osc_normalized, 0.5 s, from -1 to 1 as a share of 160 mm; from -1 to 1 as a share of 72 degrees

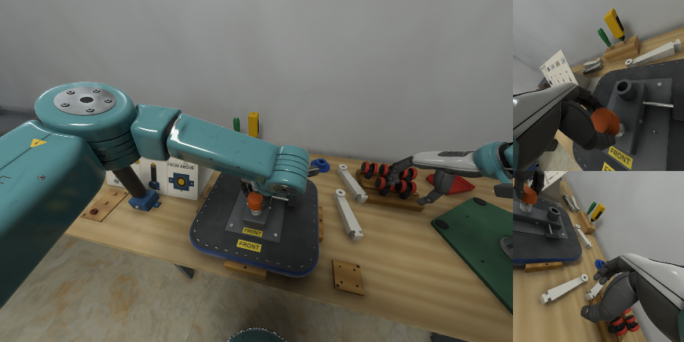R 440 -376 1011, 0 0 -100, 92 39 0, 54, tips 15 12 124, 24 81 126, 7 82 125. L 461 5 944, 0 0 -100, -77 -64 0, 46, tips 15 -13 124, 24 -75 125, 6 -74 126. Base. Camera 161 1 1340, 72 1 -69, 1 -100 0

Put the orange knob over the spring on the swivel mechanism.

[0.000, 0.000, 0.000, 0.000, 0.000, 0.000, -0.13, 0.000, 0.000, 0.000, 0.000, 0.000, 0.000, 0.000, 0.000, 0.000, 0.002, -0.001, -0.017, 0.001, -0.001, -0.118, 0.34, -0.006, 0.003, 0.002, -0.004, -0.007, -0.001, 0.000, 0.000, 0.000, 0.000, 0.000, 0.000]
